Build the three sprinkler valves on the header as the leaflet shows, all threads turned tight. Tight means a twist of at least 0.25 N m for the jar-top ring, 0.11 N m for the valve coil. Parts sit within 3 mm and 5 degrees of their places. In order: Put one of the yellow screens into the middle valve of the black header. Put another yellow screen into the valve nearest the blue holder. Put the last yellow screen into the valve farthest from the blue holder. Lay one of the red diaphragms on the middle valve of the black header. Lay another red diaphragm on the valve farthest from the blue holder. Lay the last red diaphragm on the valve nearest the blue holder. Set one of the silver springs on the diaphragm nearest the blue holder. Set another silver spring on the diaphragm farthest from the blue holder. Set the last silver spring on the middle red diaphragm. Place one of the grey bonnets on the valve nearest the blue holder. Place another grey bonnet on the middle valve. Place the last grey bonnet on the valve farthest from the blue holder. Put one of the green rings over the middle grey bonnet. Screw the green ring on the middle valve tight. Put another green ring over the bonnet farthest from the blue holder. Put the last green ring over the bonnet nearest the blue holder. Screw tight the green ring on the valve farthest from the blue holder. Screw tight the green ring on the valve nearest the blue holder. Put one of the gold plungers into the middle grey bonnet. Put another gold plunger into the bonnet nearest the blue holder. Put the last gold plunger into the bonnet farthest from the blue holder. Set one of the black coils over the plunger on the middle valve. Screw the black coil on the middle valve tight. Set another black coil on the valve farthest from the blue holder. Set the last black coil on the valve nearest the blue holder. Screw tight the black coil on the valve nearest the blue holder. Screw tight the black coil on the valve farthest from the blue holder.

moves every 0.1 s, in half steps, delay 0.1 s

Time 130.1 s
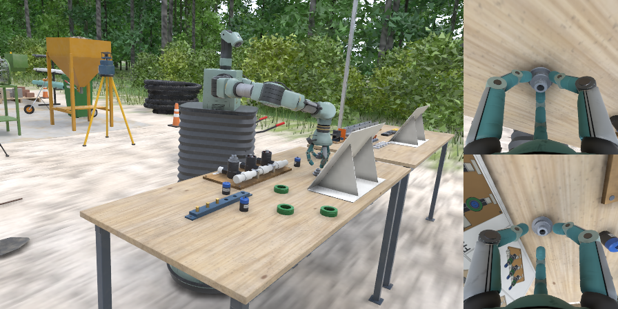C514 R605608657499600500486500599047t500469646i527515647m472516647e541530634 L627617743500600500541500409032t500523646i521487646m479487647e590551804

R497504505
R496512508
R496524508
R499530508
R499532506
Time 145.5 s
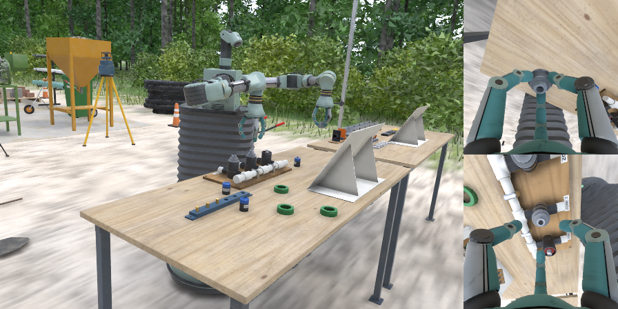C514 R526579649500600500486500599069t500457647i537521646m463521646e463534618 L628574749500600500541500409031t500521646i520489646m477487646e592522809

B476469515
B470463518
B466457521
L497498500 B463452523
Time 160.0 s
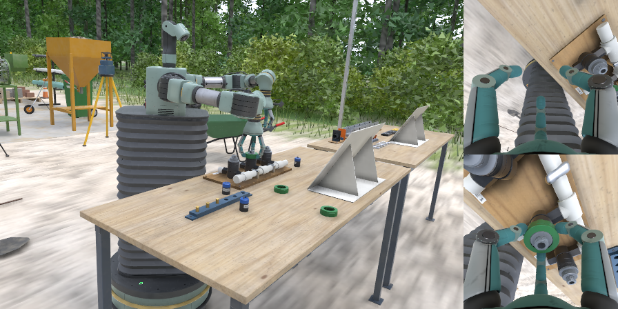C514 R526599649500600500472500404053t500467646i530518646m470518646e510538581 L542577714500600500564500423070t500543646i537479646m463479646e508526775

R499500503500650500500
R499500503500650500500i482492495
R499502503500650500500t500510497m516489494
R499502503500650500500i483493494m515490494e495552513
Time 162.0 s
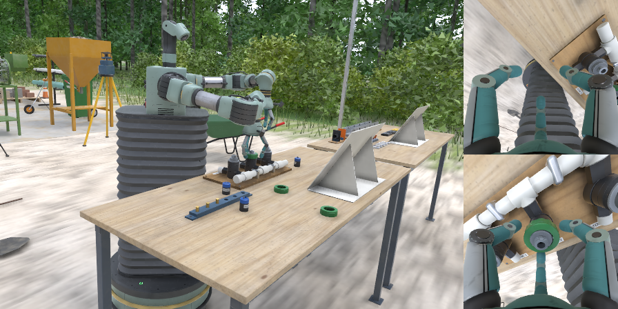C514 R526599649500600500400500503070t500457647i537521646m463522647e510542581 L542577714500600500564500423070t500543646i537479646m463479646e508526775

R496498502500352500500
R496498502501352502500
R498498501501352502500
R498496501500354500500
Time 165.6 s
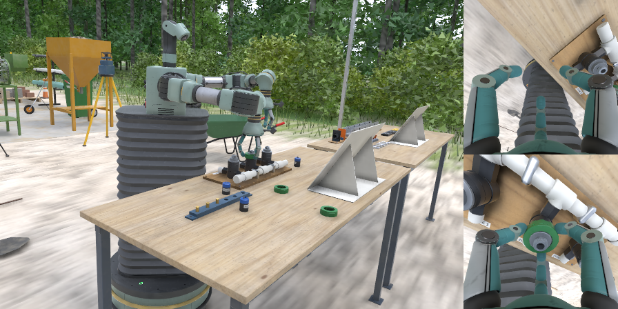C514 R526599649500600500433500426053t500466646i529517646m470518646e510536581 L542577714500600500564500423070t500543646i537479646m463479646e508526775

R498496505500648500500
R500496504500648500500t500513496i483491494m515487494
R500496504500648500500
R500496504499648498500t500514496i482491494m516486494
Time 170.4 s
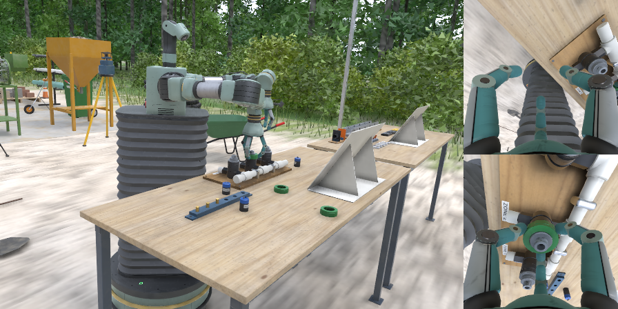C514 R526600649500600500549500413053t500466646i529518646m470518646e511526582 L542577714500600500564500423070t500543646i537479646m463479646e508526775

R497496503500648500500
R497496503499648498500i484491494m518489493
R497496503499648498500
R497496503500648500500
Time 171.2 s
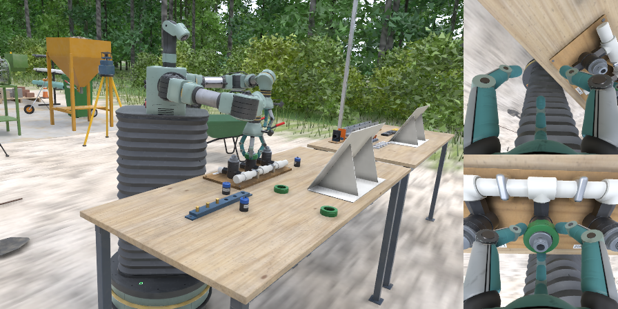C514 R526600649499600500404499471053t500466646i530517646m471518646e510538581 L542577714500600500564500423070t500543646i537479646m463479646e508526775

R497496503499648498500t500513496i481491493m517488493
R498496505499648498500
R500496504500648500500i480491493
R499496503500644500500t500510497i485494495m513491495
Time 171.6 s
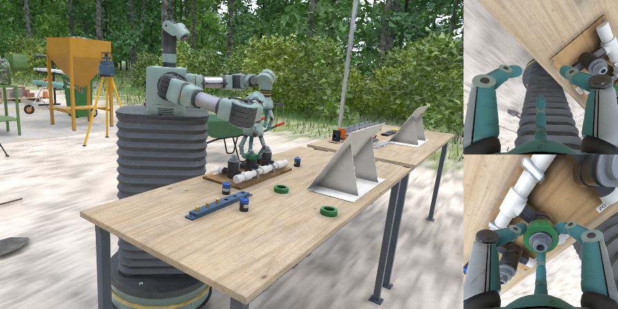C514 R526600649500600500417500556053t500466646i530517646m471518646e509545581 L542577714500600500564500423070t500543646i537479646m463479646e508526775

R499496503500622500500t500504499i495498499m504497499
R499496503499590498500t500499500i501500500m499501500
R499496503499530498500t500498500i502501500m498501500
R499496503500472500500t500497500i502502500m497501500e503498501
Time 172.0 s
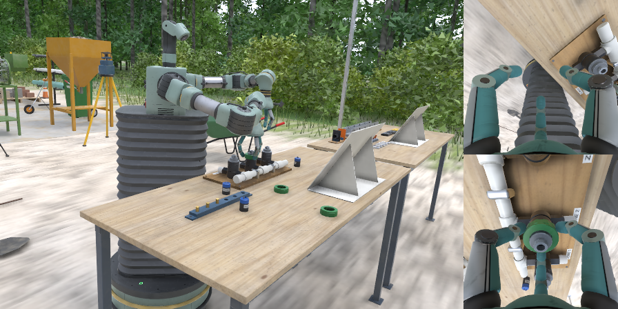C514 R526600649500600500472500596056t500464646i532517646m470519646e508551582 L542577714500600500564500423070t500543646i537479646m463479646e508526775

R497496503500416500500t500497500i502503500m496502500
R497498503500380500500t500495500i504503500m495503500
R496498502500360500500m496502500
R498498501500354500500t500497500
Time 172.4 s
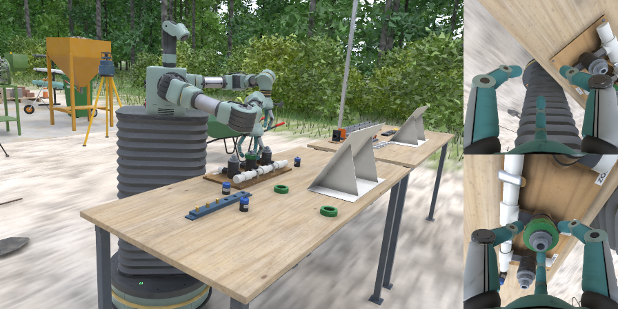C514 R526600649500600500430500571065t500460646i535520646m465521646e509549582 L542577714500600500564500423070t500543646i537479646m463479646e508526775

R498496501500352500500
R498496501500352500500m499500500
R496496502500352500500
R496498502500352500500
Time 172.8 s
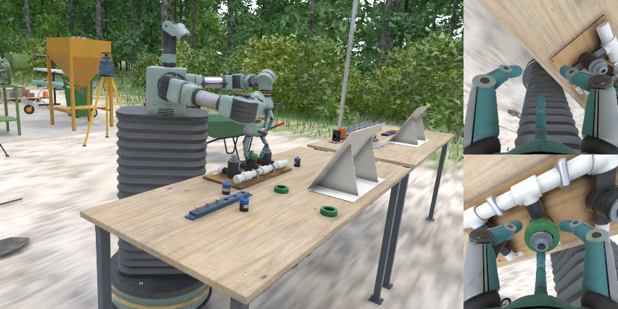C514 R526600649500600500401500490069t500458646i537521646m464521646e510542581 L542577714500600500564500423070t500543646i537479646m463479646e508526775

R496498502500352500500
R496498502500352500500
R496496502500352500500
R498496501500350500500
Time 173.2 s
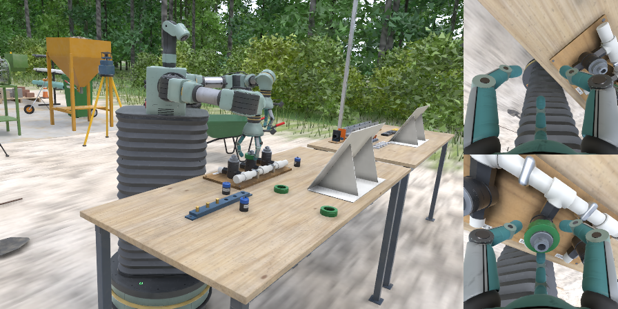C514 R526600649500600500445500416069t500458646i537521646m463521646e511535581 L542577714500600500564500423070t500543646i537479646m463479646e508526775

R498496501500350500500
R498498501500352500500
R496498502500352500500
R496498502501352502500
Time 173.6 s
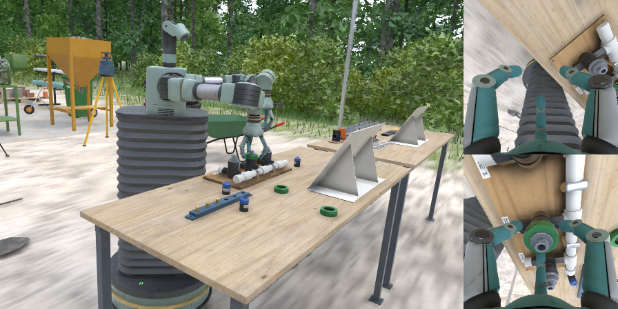C514 R526600649500600500531500405069t500458646i537521646m463521646e511528582 L542577714500600500564500423070t500543646i537479646m463479646e508526775

R498496501501352502500
R498496501500352500500
R498496501500352500500
R498498501500352500500t500504500i497498500m503498500
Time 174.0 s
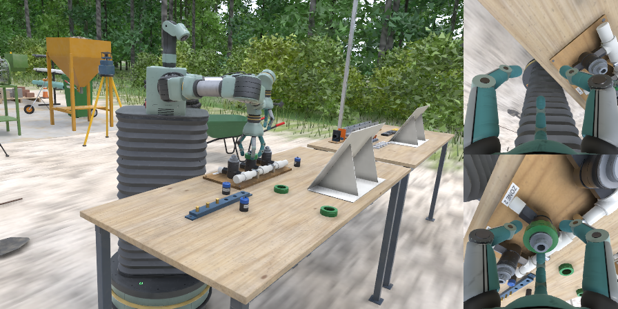C514 R526600649500600500594500465069t500458646i537521646m463521646e512523583 L542577714500600500564500423070t500543646i537479646m463479646e508526775

R498498501500362500500i496498500m504498500
R498498501500380500500t500504500m504498500
R497498499500420500500t500504500i496498500m504498500
R498496501500460500500t500504500i496498500m504498500
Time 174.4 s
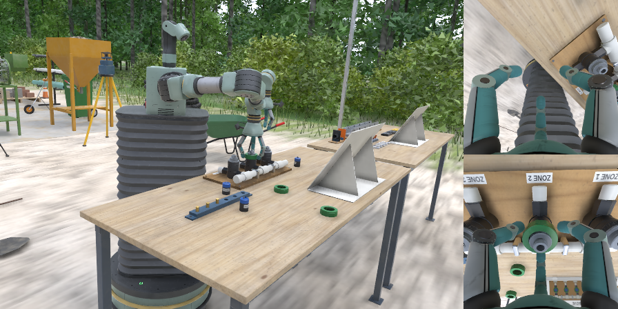C514 R526600649500600500591500542061t500462646i534519646m467519646e512518584 L542577714500600500564500423070t500543646i537479646m463479646e508526775

Rt500504500m503498500
R498496501500498500500t500505499i494497499m506496499
Rt500515495i481489493m520489493
Rt500525491i471483486m530482485
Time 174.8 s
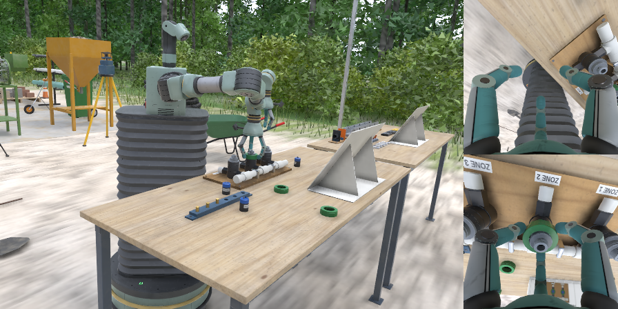C514 R526600649500600500586500551055t500464646i530517646m469518646e512516584 L542577714500600500564500423070t500543646i537479646m463479646e508526775

R499496503500506500500t500522492i475485488m527484487
R498496501500536500500t500519493i478487490m523486489
R496496502500572500500t500517494i480489492m521487491
R496496502499606498500t500516495i481491493m519488492
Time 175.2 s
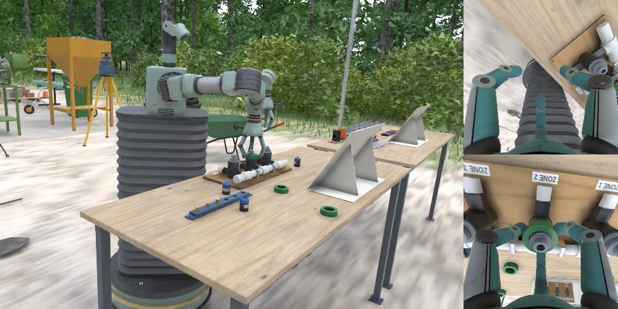C514 R526600649499600500591500542052t500465646i529516646m471518646e512517584 L542577714500600500564500423070t500543646i537479646m463479646e508526775

R497496503499624498500t500515495i482491493m518488493
R497496503500634500500t500514496i483491494m517488494
R497496503500638500500i484492494
R496498502500638500500t500513496m517489493
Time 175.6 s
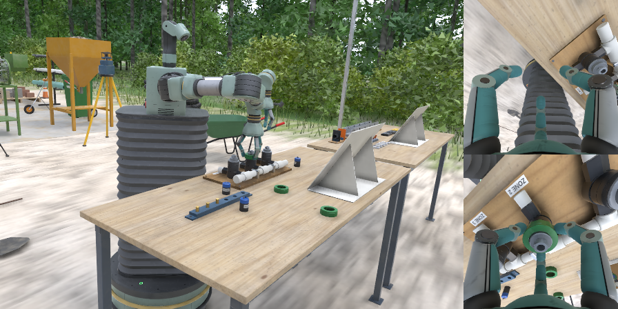C514 R526600649500600500595500470053t500465646i529517646m470518646e512521583 L542577714500600500564500423070t500543646i537479646m463479646e508526775

R497496503500638500500i485491494
R497496503500638500500
R497496503500638500500
R497496503500638500500
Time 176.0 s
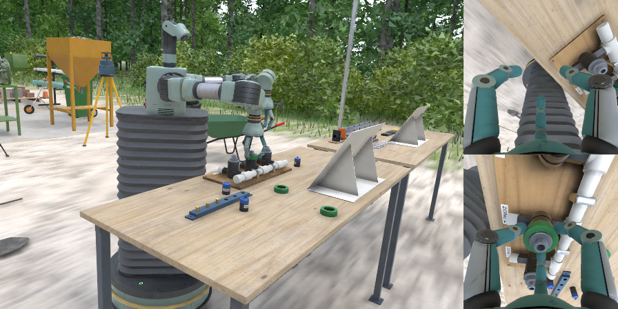C514 R526600649500600500542500409053t500466646i529517646m470518646e511527582 L542577714500600500564500423070t500543646i537479646m463479646e508526775

R497496503499638498500
R497496503500638500500
R498498505500636500500
R498498505500636500500t500513496i482491494m516487493
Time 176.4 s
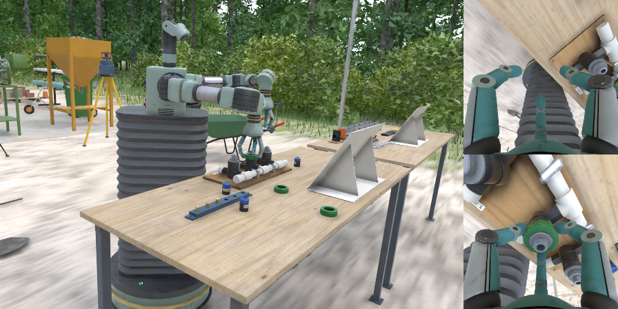C514 R526600649500600500461500408053t500466646i530517646m471519646e511532581 L542577714500600500564500423070t500543646i537479646m463479646e508526775

R498496505500638500500
R498496505500638500500
R498496505500638500500
R498496505500638500500
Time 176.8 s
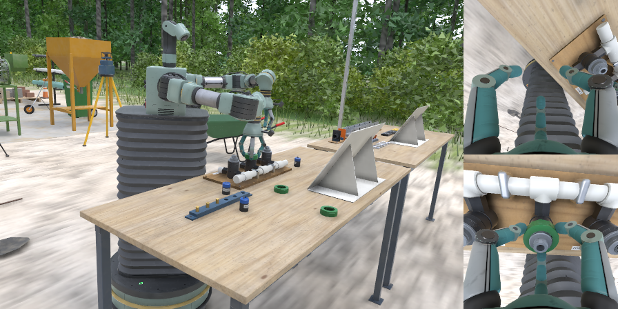C514 R526600649500600500406500466053t500466646i530517646m471519646e510539581 L542577714500600500564500423070t500543646i537479646m463479646e508526775

R499496503500638500500i481491493m516486493
R499496503500638500500
R500496504500636500500
R500496504500628500500
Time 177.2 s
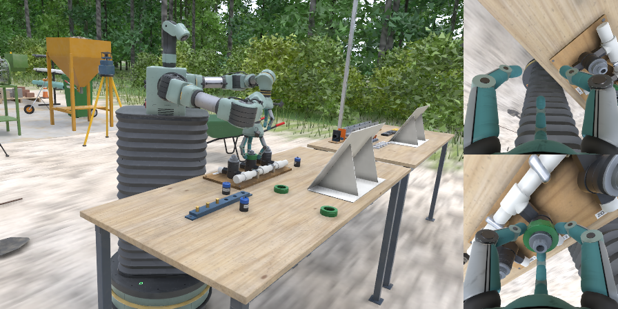C514 R526600649500600500411499546053t500466646i530517646m471518646e509545581 L542577714500600500564500423070t500543646i537479646m463479646e508526775

R499496503500620500500
R499496503499606498500i479494493m514484493
R499496503497594499500i477501494m509479494
R500496504499578498500t500513496i477508495m505473494
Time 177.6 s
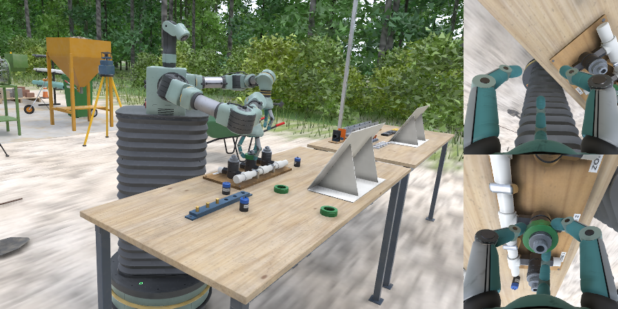C514 R525600649500600500461500592053t500466646i533506645m477526645e508551582 L542577714500600500564500423070t500543646i537479646m463479646e508526775

R500496504500566500500t500511496i478513496m504474494
R501496502500554500500t500511497i481510496m504476495e501502502
R500496500500544500500t500514496i480507495m505476494
R500498500500528500500t500518495i480495493m509476492
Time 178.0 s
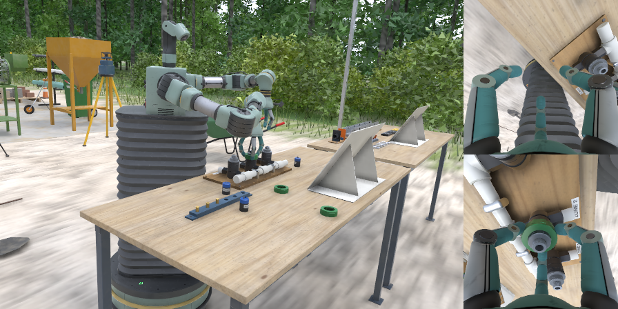C514 R526600649500600500496500600053t500464646i528519646m472518646e508554583 L542577714500600500564500423070t500543646i537479646m463479646e508526775

Rt500519494i477493491m513477491
Ri478489491m513478491
Rt500520494i479489492
Rt500519494i480489492m512478492
Rt500514496i485491495m512486494
R497496499t500505499i495497499m503494499
Rt500499500i500501500m499500500
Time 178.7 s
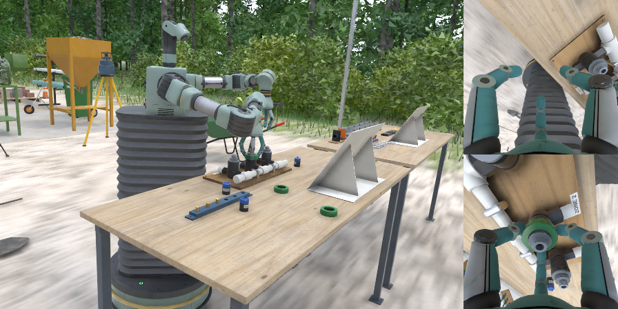C514 R526600649500600500504500600053t500463646i528520646m473517645e508553583 L542577714500600500564500423070t500543646i537479646m463479646e508526775

Rt500498500i501501500m498500500
Rt500497500i502502500m497500500
Rt500496500i503502500m496501500
Ri506501500m492502500
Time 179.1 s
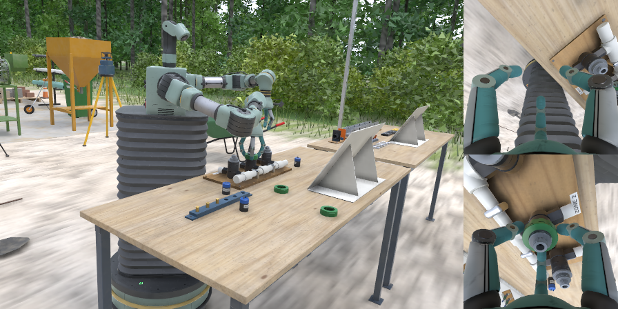C514 R526600649500600500505500600059t500461646i530522646m470519646e508553582 L542577714500600500564500423070t500543646i537479646m463479646e508526775

Ri506500500
Rt500499500
R496496502t500499500
Ri502500501m499501501
R496494502
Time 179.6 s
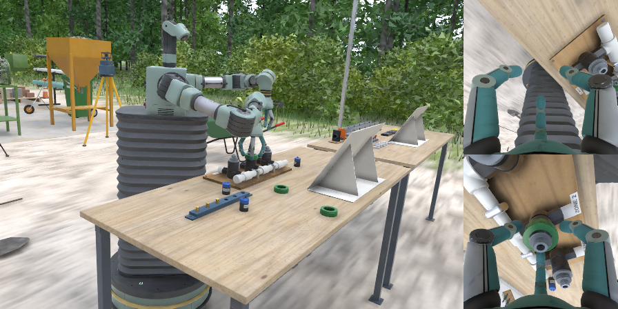C514 R526600649500600500505500600069t500458646i536522646m463521646e508553582 L542577714500600500564500423070t500543646i537479646m463479646e508526775

R498490501
R498484501
R498478501
R498464501
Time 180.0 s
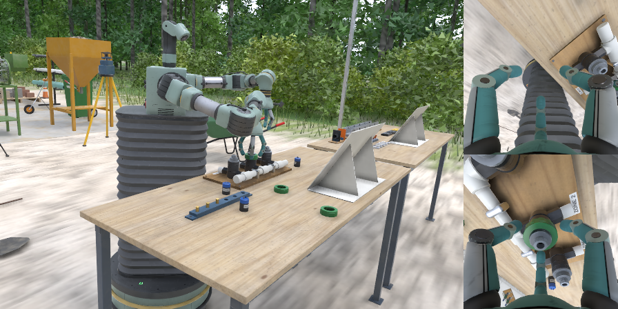C514 R526599649500600500505500600071t500457646i538522647m462522647e508553582 L542577714500600500564500423070t500543646i537479646m463479646e508526775

R499450503
R499436503
R497430503
R496428502
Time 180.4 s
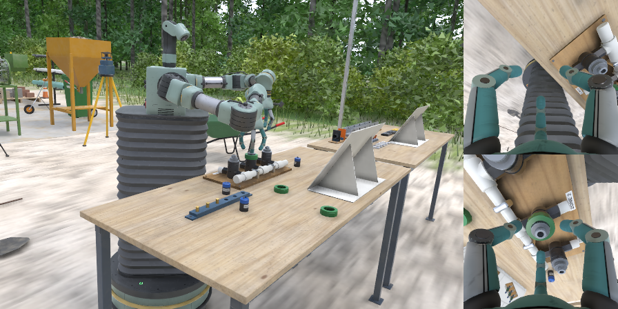C514 R526590649500600500505500600071t500457646i538522647m462522647e510548583 L542577714500600500564500423070t500543646i537479646m463479646e508526775

R496430502
R498440501
R498452501
R498472501
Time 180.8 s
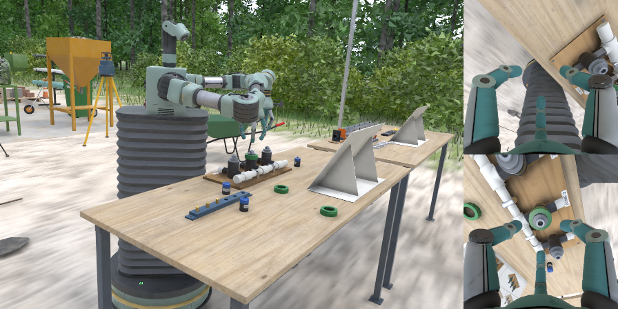C514 R526579649500600500505500600071t500457646i538522647m462522647e512540583 L542577714500600500564500423070t500543646i537479646m463479646e508526775

hold
hold
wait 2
B500500495
B499501488
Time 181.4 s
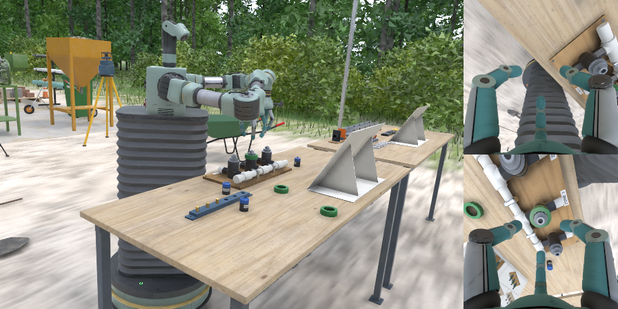C514 R526577649500600500505500600071t500457646i538522647m462522647e512538584 L542577714500600500564500423070t500543646i537479646m463479646e508526775

B498501479
B497502470
R496496500 B496502461
B495503453
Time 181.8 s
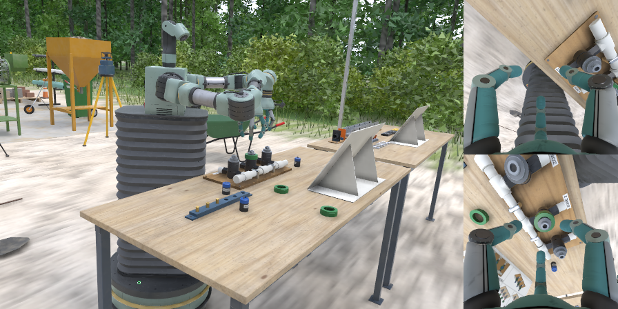C514 R523577644500600500511500599071t500457646i538522647m462522647e506538579 L543577708500600500559500419070t500543646i537479646m463479646e512526770

B495503446
B495503439
B494504433
B493504427
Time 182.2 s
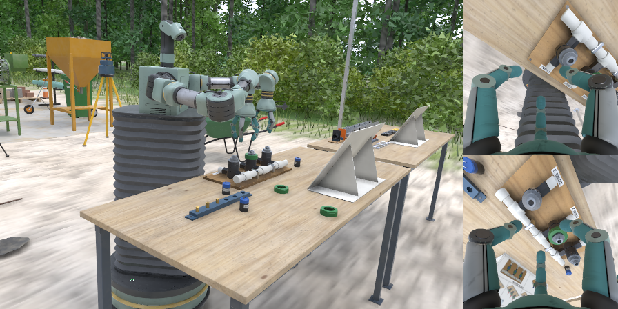C514 R513577629500600500526500597071t500457646i538522647m462522647e486538568 L543577689500600500546500411070t500543646i537479646m463479646e522526756

B493505423
B493505420
B493505417
B492505415
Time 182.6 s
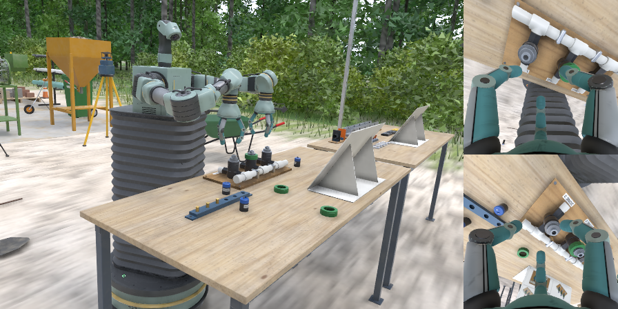C514 R495577612500600500546500589071t500457646i538522647m462522647e455538558 L537577664500600500526500403070t500543646i537479646m463479646e532526734

B492505414
B492505415
B493505416
B493505418
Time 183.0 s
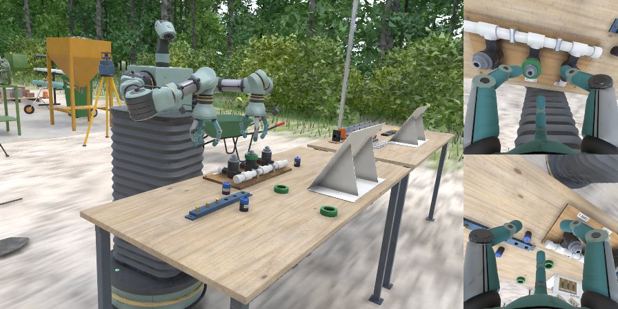C514 R471577597500600500567500574071t500457646i538522647m462522647e419538555 L525577637500600500501500400070t500543646i537479646m463479646e537526706

B493505421
B493504426
B494504431
B494503437
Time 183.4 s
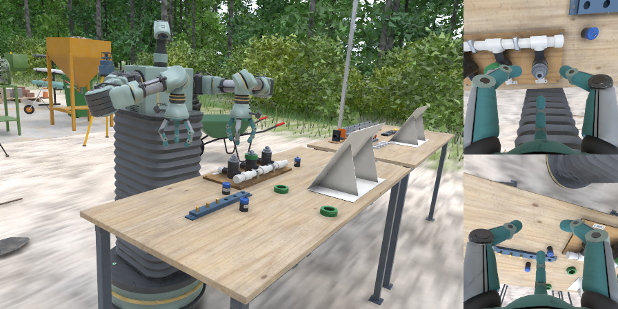C514 R446577589500600500582500557071t500457646i538522647m462522647e386538560 L508577616500600500478500402070t500543646i537479646m463479646e535526681

B495503443
B495503450
B496503458
B497502466
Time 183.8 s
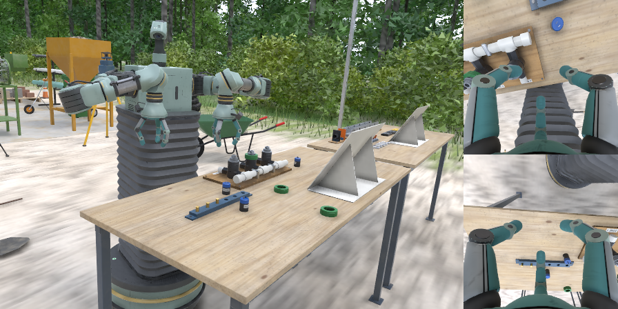C514 R427577587500600500591500542071t500457646i538522647m462522647e363538569 L492577603500600500462500408070t500543646i537479646m463479646e530526662

B498501475
B499501484
B499500493
B500501495
